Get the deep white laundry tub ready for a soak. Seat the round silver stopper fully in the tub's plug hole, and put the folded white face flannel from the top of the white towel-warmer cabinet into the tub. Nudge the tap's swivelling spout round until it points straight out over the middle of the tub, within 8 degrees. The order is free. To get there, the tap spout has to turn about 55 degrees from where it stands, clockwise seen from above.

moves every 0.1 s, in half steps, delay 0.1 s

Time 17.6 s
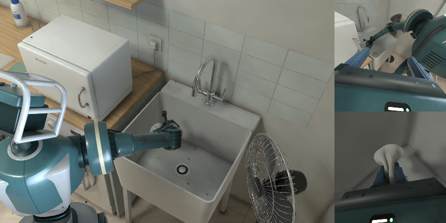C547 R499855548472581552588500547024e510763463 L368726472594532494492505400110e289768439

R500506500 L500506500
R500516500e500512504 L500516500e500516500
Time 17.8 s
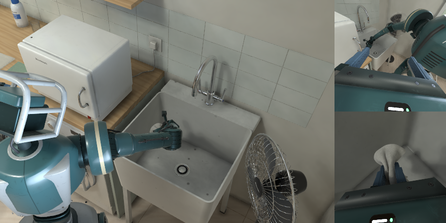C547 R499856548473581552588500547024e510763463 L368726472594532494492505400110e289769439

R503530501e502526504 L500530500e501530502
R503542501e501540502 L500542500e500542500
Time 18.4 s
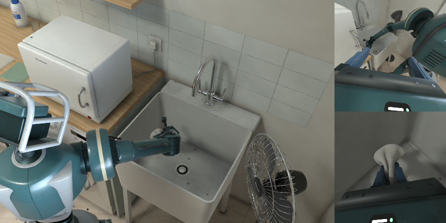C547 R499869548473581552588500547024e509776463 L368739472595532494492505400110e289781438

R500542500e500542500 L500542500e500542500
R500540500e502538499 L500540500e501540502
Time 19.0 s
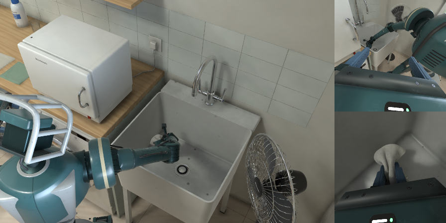C547 R499881548473581552588500547024e509786463 L368751472595532494492505400110e290792438

R500540500e500538500 L500540500e500540500
R502540499e501538502 L500540500e500540500
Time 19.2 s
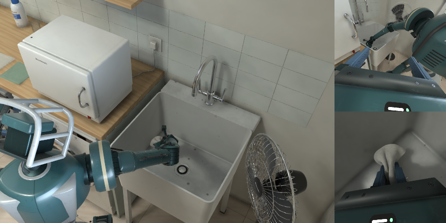C547 R499886548473581552588500547024e509793463 L368756472595532494492505400110e290798438

R503538501e503536501 L500538500e498538501
R503538501e503538501 L500538500e499540503
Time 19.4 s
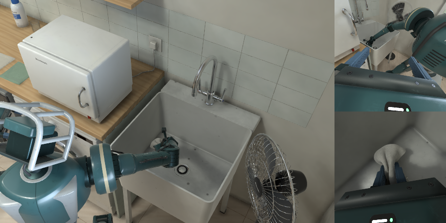C547 R499890548473581552588500547024e509797463 L368761472595532494492505400110e289803438

R500536500e504536500 L500536500e500538504
R500526500e508528499 L500526500e499530509
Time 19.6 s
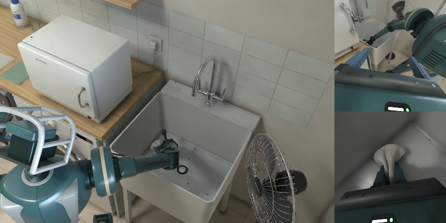C547 R499894548473581552588500547024e510801463 L368765472594532494492504400110e289807438

R501514502e506514499 L500512500e501516506
hold
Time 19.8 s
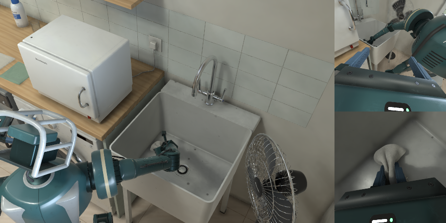C547 R499896548473581552588500547024e511803463 L368766472594532494492505400110e289809439

hold
hold
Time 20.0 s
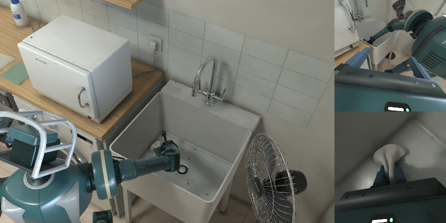C547 R499896548473581552588500547024e511802463 L368766472594532494492505400110e289809439

hold
R502502499500500500537
hold
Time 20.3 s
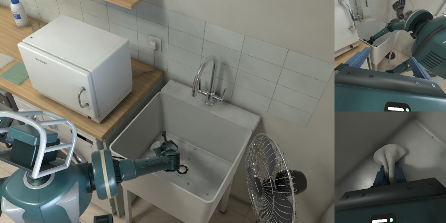C547 R499896548472581552588500547027e510803463 L368766472594532494492505400110e289809439

hold
hold
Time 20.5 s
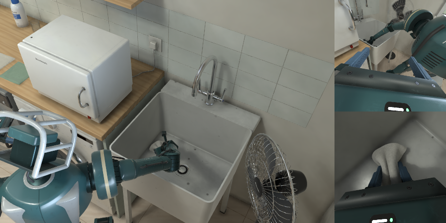C547 R499896548472581552588500547046e510803463 L368766472594532494492505400110e289809439

hold
hold
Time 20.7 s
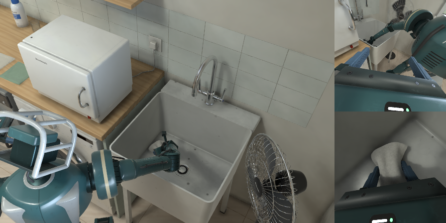C547 R499896548472581552588500547061e510803463 L368766472594532494492505400110e289809439

hold
R500482500500498500500
R500456500500494500500
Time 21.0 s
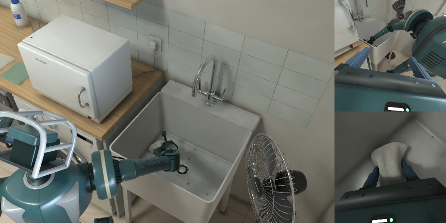C547 R499896548472581552588500547061e511802463 L368766472594532494492505400110e289809439

R500428500499488498500
R497414499499486498500
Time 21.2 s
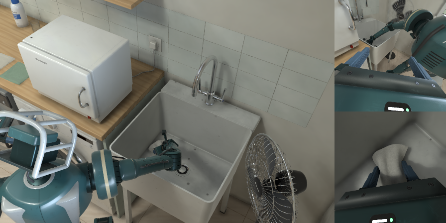C547 R499892548472581552587500548061e513799462 L368766472594532494492505400110e289809439

R498412490497482499500
R495420474497478499500
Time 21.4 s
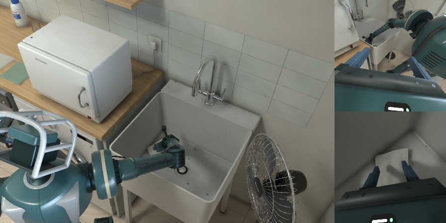C547 R499880548469581549584499554061e518789460 L368766472594532494492505400110e289809439

R494444457497472499500
R492478440497468499500
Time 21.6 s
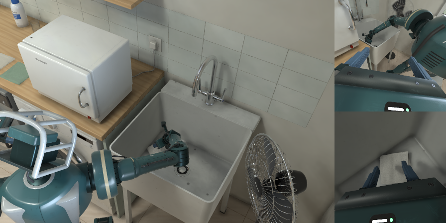C547 R498872544466582546579499561061e521784457 L368766472594532494492505400110e289809439

R492506427497464499500
R492520416499462498500
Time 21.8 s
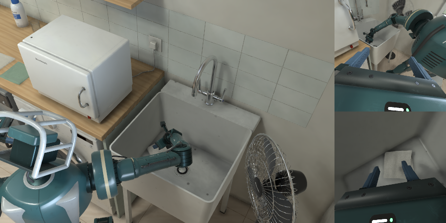C547 R497871537461583540571499571061e523782454 L368766472594532494492505400110e289809439

R493524414499464498500
R492526412497464499500
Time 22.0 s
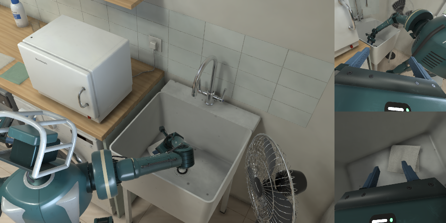C547 R497874528457583535560498580061e525780451 L368766472594532494492505400110e289809439

R492526412497464499500
R493526409497462499500
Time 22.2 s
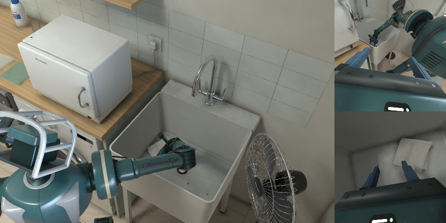C547 R496876519453584528549498587061e525778449 L368766472594532494492505400110e289809439

R494524411497462497500
R494524411497464497500
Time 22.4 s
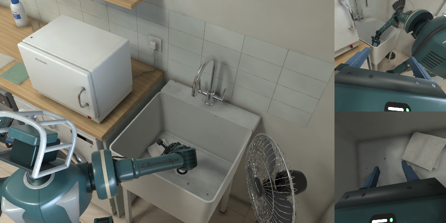C547 R495878512451584523540498592061e526778448 L368766472594532494492505400110e289809439

R497524412498464496500
R496524415497466499500
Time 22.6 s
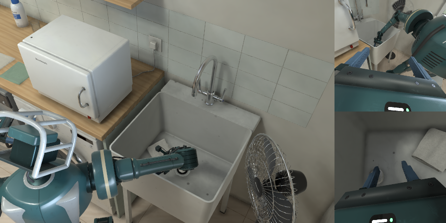C547 R495882500450586513524499597061e527776447 L368766472594532494492505400110e289809439

R495520428497470499500
R498516444499476498500
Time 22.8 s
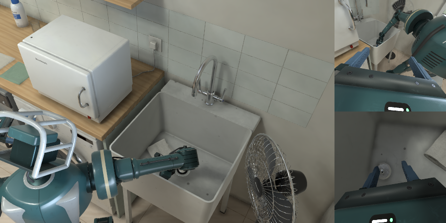C547 R494884492449586507512500599061e527775446 L368766472594532494492505400110e289809439

R498510466499486498500
hold
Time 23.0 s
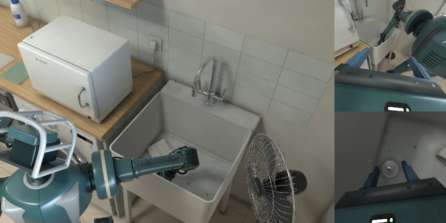C547 R494885487449586503506499600061e527775446 L368766472594532494492505400110e289809439

hold
R500500500
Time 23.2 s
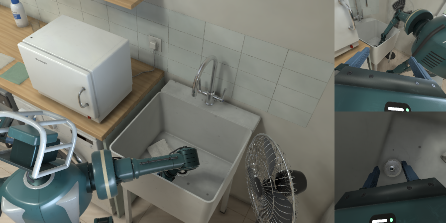C547 R494886486450586502504500600061e527775446 L368766472594532494492505400110e289809439

R500500500500500500480
R500512500
R501526502
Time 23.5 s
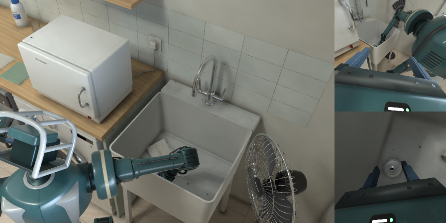C547 R494886486450586502504500600061e527775446 L368766472594532494492505400110e289809439

R501534502
R500530500
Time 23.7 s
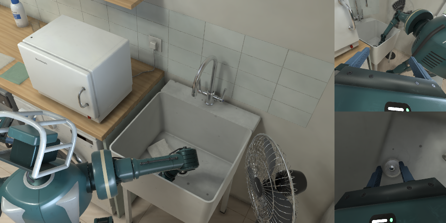C547 R494890486450586502504500600041e526779447 L368766472594532494492505400110e289809439

R500526500
R500524500
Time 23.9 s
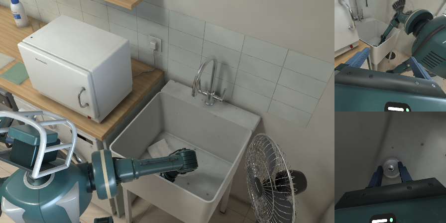C547 R494893486450586502504500600041e526781447 L368766472594532494492505400110e289809439

R500518500
hold
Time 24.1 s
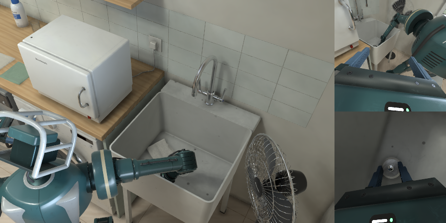C547 R494895486450586502504500600041e525783447 L368766472594532494492505400110e289809439

hold
R500500500500500500460
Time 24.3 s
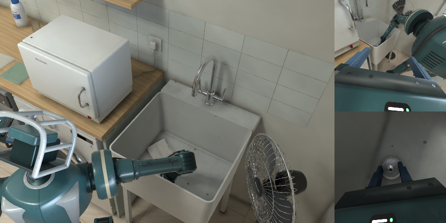C547 R494896486450586502504500600041e525783447 L368766472594532494492505400110e289809439

R500500500500500500460
R500500500500500500464
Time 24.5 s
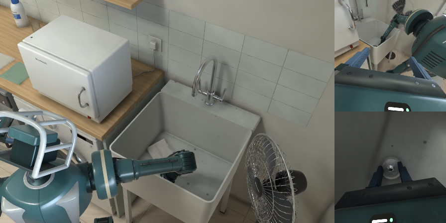C547 R494896486450586502504500600032e525783447 L368766472594532494492505400110e289809439

hold
hold
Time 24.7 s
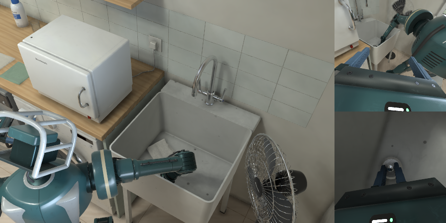C547 R494895486450586502504500600020e525783447 L368766472594532494492505400110e289809439

hold
hold
R503486501
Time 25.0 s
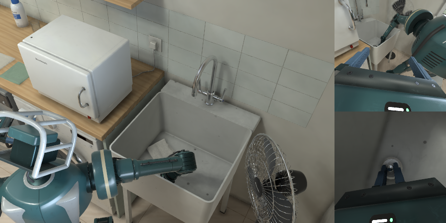C547 R494895486450586502504500600019e525783447 L368766472594532494492505400110e289809439

R504466505
R515460515500508500500
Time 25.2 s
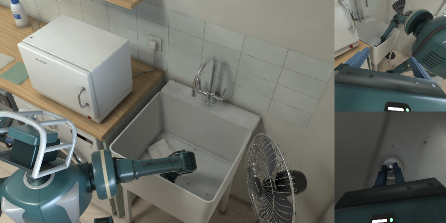C547 R494894486450586502504500600019e526781447 L368766472594532494492504400110e289809439

R526470526500518500500
R538484534500526500500
